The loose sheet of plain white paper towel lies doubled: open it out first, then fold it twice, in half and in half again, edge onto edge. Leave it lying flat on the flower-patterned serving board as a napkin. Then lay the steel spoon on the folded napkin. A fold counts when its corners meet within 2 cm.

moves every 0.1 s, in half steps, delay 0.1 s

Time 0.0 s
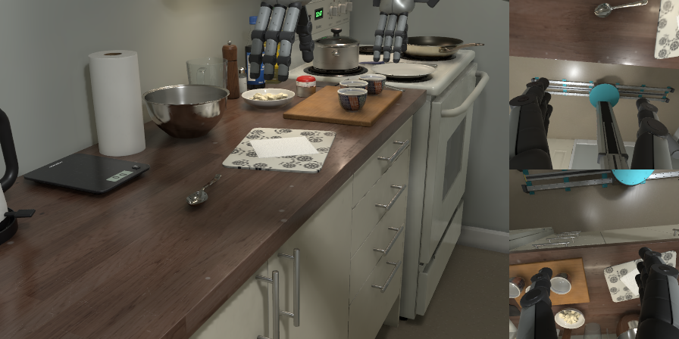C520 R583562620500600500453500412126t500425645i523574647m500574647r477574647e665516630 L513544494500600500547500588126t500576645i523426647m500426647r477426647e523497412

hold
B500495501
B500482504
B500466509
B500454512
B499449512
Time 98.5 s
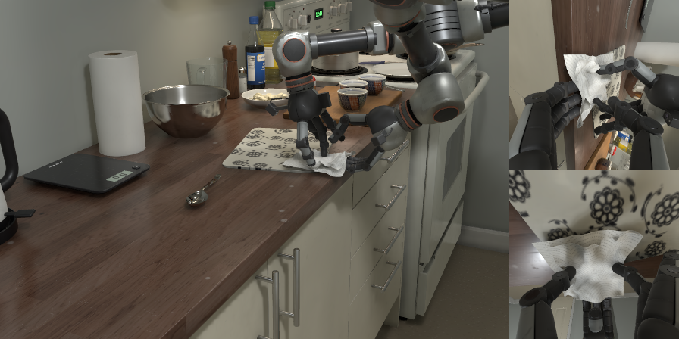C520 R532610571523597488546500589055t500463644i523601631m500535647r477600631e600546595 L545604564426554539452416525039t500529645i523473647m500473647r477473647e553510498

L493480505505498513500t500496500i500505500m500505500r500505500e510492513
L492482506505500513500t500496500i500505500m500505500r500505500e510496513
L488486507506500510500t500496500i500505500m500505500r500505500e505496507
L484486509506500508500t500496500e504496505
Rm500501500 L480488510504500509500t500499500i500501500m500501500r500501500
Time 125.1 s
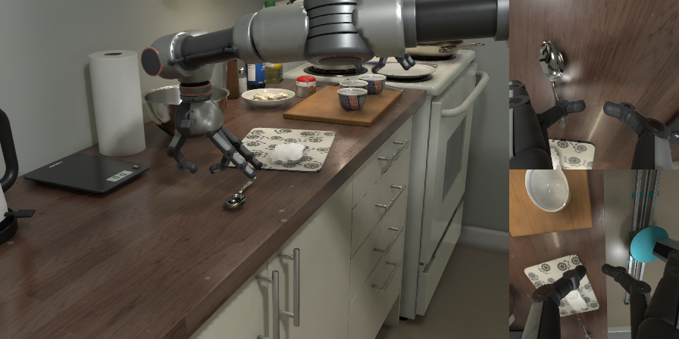C520 R569573630500600499588500453023t500479645i523602629m500519646r477602629e649534639 L473604532504600499403504524024t500522629i523400631m500480630r477398629e529529476

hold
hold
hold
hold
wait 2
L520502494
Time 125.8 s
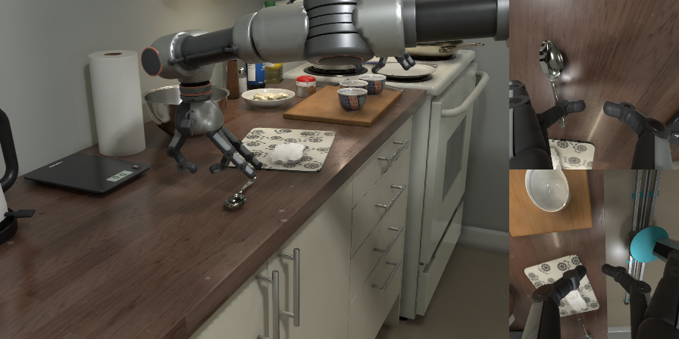C520 R569573630500600499588500453023t500479645i523602629m500519646r477602629e649534639 L473604533504600499403504524024t500522629i523400631m500480630r477398629e529529476

L541504489
L555504484
L559504484
L559508484
L551512486
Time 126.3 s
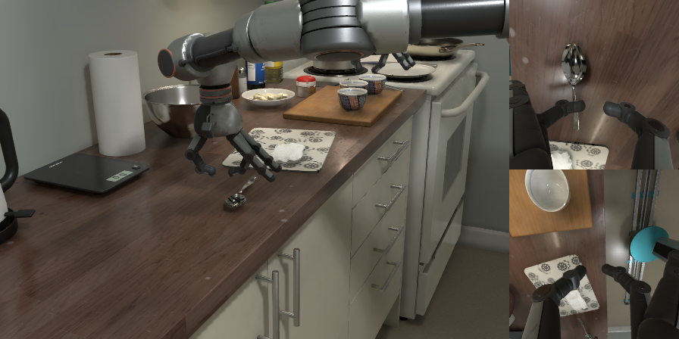C520 R569573630500600499588500453023t500479645i523602629m500519646r477602629e649534639 L484605530503600499403504524024t500522629i523400631m500480630r477398629e527525464

L530522491
L512530496
L504530499
L500522500500498500500
L500512500
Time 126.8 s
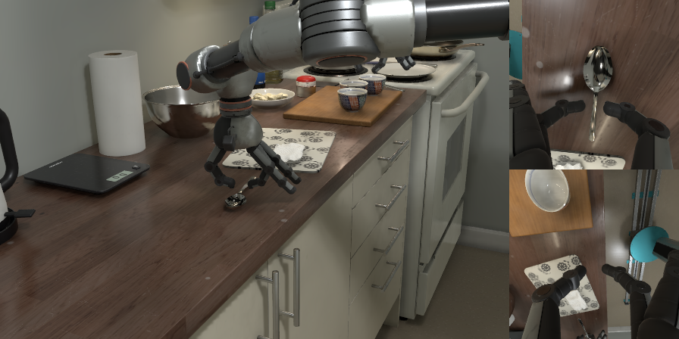C520 R569573630500600499588500453023t500479645i523602629m500519646r477602629e650534639 L492611528504600499403504524024t500522629i523400631m500480630r477398629e527527459

L500504500500500500500
hold
Lt500497500i500498498m500502500
Lt500499500
Lt500497499i500501500m500505498r500502502
Lt500499500i500497497m500500501r500500499
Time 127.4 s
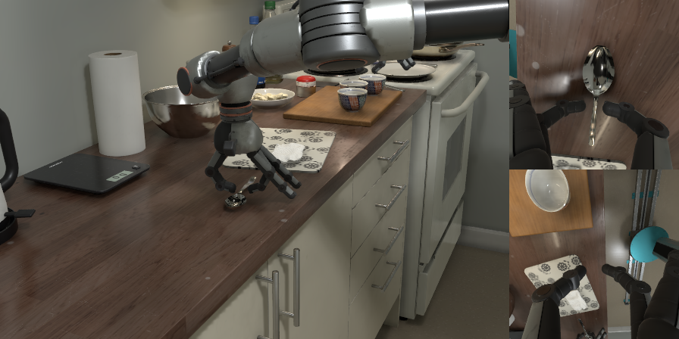C520 R569573630500600499588500453023t500479645i523602629m500519646r477602629e649534639 L492613528504600499403504523021t500521629i523400632m500482630r477398629e527528459

Lt500498499i500497498m500502499r500501500
Lt500499500i500495495m500500501r500499499
Li500496497m500502500
Lt500498499i500501501m500505498r500499499
Lt500496500i500499499m500503500r500497497
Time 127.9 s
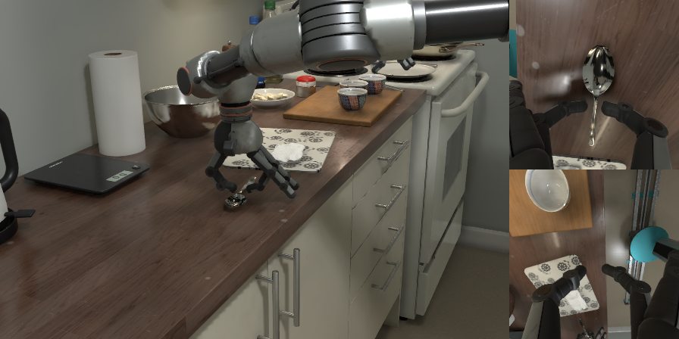C520 R569573630500600499588500453023t500479645i523602629m500519646r477602629e649534639 L492613528504600499403504523018t500519628i523399630m500484630r477401632e527528459

Lt500496501m500504501r500497497
Lt500496501i500499499m500503502
Lt500496501m500504501
Lt500496500m500505500
Lt500496500m500505500
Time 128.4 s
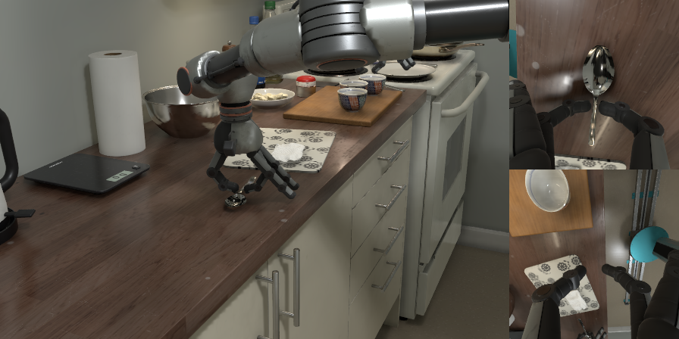C520 R569573630500600499588500453023t500479645i523602629m500519646r477602629e649534639 L492613528504600499403504523008t500515629i523400632m500489631r477402633e527528459

Lt500496500m500505500
Lt500496500m500504500
Lt500500499m500502498
Lt500498498i500501501m500505496r500499499
Lt500498497i500504504r500502502
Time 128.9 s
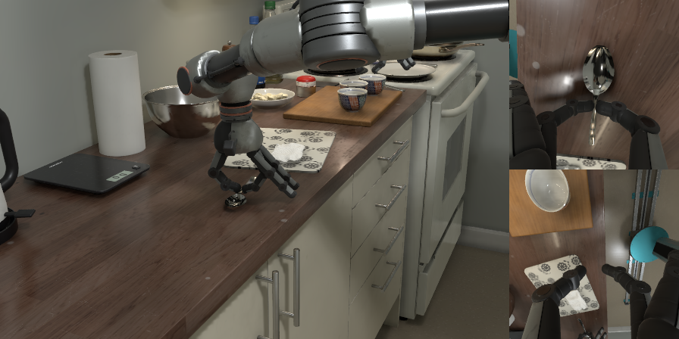C520 R569573630500600499588500453023t500479645i523602629m500519646r477602629e649534639 L492613528504600499403504523001t500511630i523399631m500493632r477402633e527528459

Lt500496498i500506505m500505498r500504503
Lt500497498i500506505r500504503
Li500505504m500505498r500504503
Li500504503r500505503
hold
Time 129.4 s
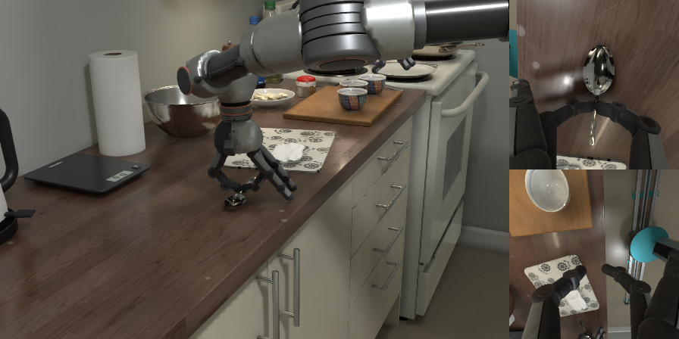C520 R569573630500600499588500453023t500479645i523602629m500519646r477602629e649534639 L492613528504600499403504523000t500511628i523406636m500494630r477406637e527528459

hold
L500494500i500501501r500505503
L500484500
L500472500r500505503
L501466502
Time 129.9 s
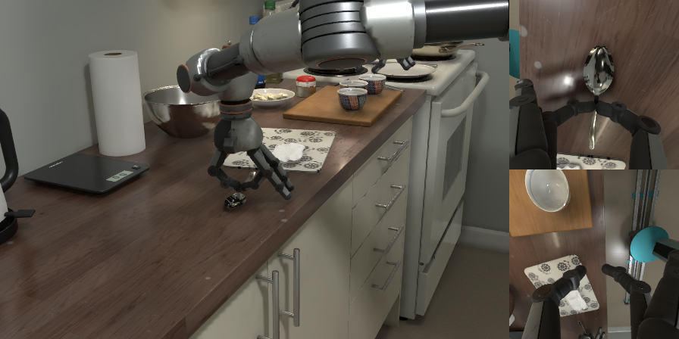C520 R569573630500600499588500453023t500479645i523602629m500519646r477602629e649534639 L492611528504600499403504523000t500511628i523408638m500494630r477413641e527527459

L504464509
L509462520
L517466539t500497499m500505497r500502501
L523472555
L528478566e505484550
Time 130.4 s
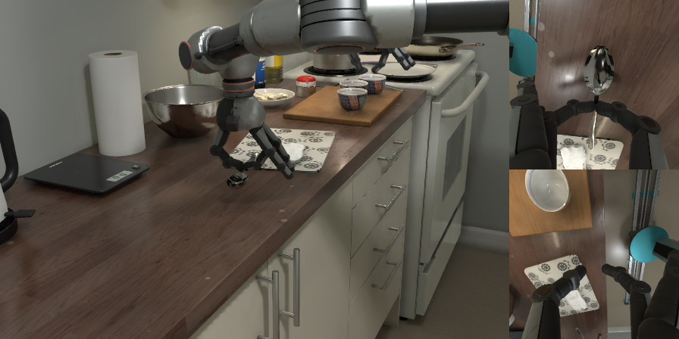C520 R569573630500600500588500453023t500479645i523602629m500519646r477602629e649534639 L494602532504600499403504523000t500511629i523410639m500494630r477416642e527522461

L530482572
L535484578
L537488582
L537494586
L537496586
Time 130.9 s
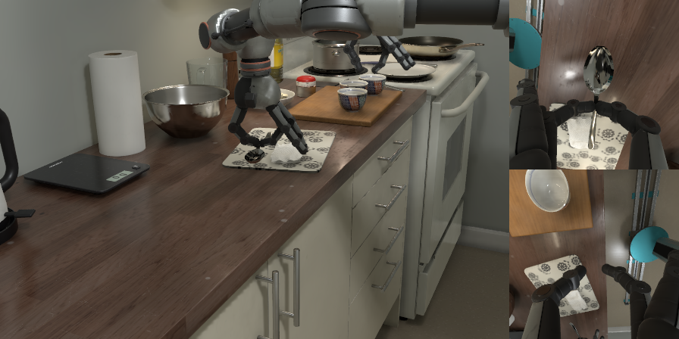C520 R569573630500600499588500453023t500479645i523602629m500519646r477602629e649534639 L502597552504600499403504523000t500511629i523410639m500494631r477417643e529520477

L537500586
L536504584
L536506580
L533510577
L530516569
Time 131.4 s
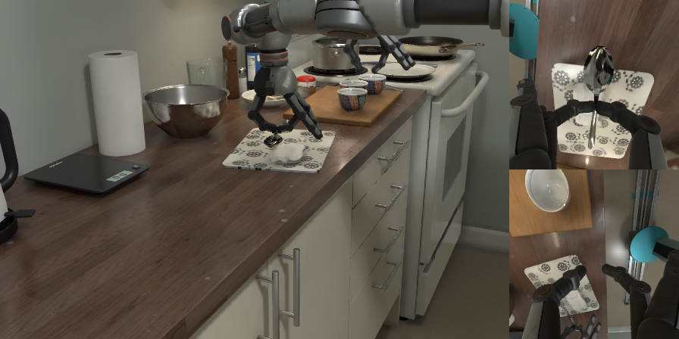C520 R569573630500600499588500453023t500479645i523602629m500519646r477602629e649534639 L512597575504600499403504523000t500511629i523410639m500494631r477417643e537524499

L526520559
L519526545
L513528530
L506518515
L501506504
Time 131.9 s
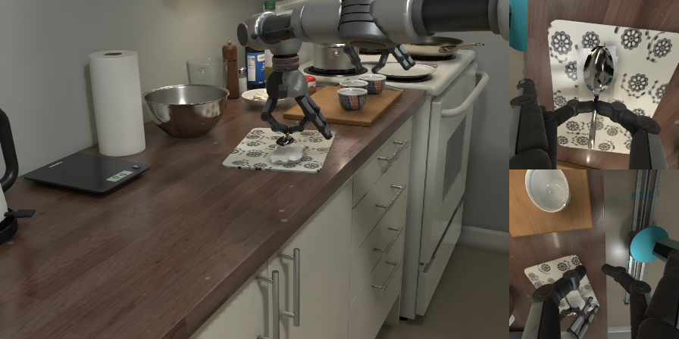C520 R569573630500600499588500453023t500479645i523602629m500519646r477602629e649534639 L519603589504600499403505523000t500511629i523410639m500494631r477417643e549531515

hold
hold
L500512500
L499524498
L499526498
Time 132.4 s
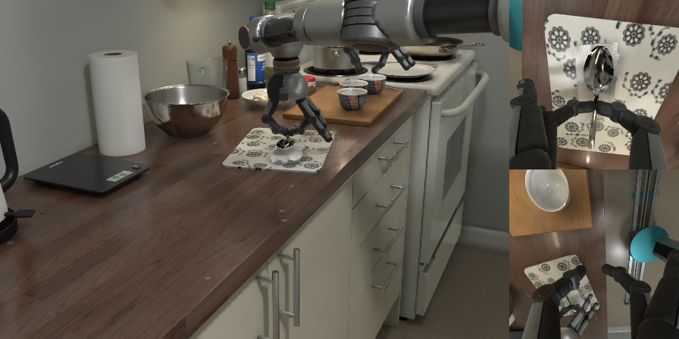C520 R569573630500600499588500453023t500479645i523602629m500519646r477602629e649534639 L519605590504600499403504523000t500511629i523410639m500494631r477417643e549532516

L500520500
L500514500
L500512500
L500508500
hold
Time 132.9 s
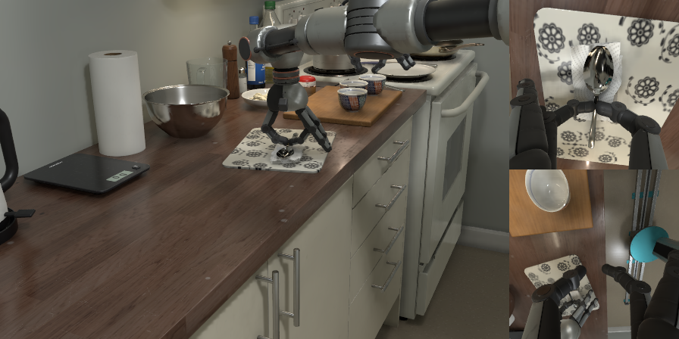C520 R569573630500600499588500453023t500479645i523602629m500519646r477602629e649534639 L519610590504600499403504523000t500511629i523410639m500494631r477417643e551535517

hold
hold
hold
hold
L500502500502500499500t500499499m500503498
Lt500499500i500499500m500501500
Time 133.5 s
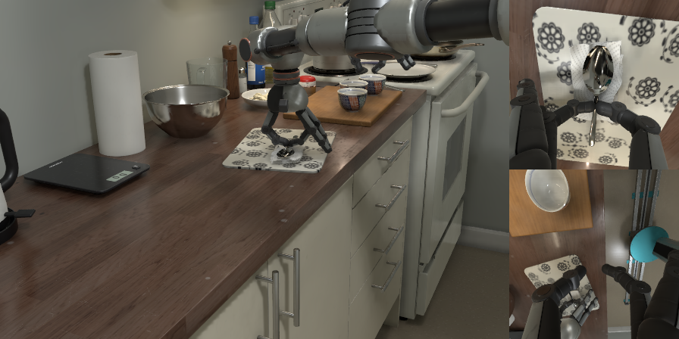C520 R569573630500600499588500453023t500479645i523602629m500519646r477602629e649534639 L519611590504600499403504523000t500511629i523410639m500494630r477417643e551535517

L500504500t500501500m500499500
Lt500502500m500498500
Lt500503500i500499500m500497500
Lt500504500m500496500
L500500500t500509500i500496497m500489500r500492495
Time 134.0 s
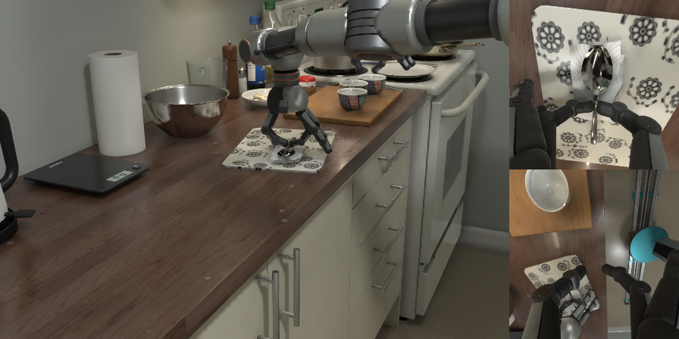C520 R569573630500600499588500453023t500479645i523602629m500519646r477602629e649534639 L519611590504600499403504523002t500512629i523409638m500493630r477417643e551536517

Lt500509500i500494496m500488500r500487491
Lt500507500i500495496m500491500r500487491
Li500491492r500487491
Lt500501500i500493494r500491494
Li500494495
